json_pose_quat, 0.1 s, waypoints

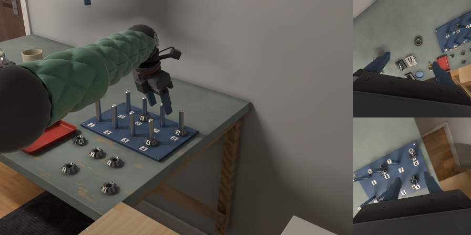R 875 38 128, 27 15 -95, 49 -87 0, 59. L 703 456 344, 0 0 -100, 0 -100 0, 110. Camera 687 -912 625, 21 85 -48, 97 -23 3
{"right": {"position": [0.875, 0.038, 0.128], "rotation": [0.040, -0.956, -0.248, -0.152], "gripper": 0.059}, "left": {"position": [0.703, 0.456, 0.344], "rotation": [0.001, 1.000, 0.001, -0.001], "gripper": 0.110}}

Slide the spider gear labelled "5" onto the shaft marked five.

{"right": {"position": [0.921, 0.056, 0.126], "rotation": [0.035, -0.964, -0.212, -0.156]}, "left": {"position": [0.703, 0.455, 0.345], "rotation": [0.000, 1.000, 0.000, 0.000]}}
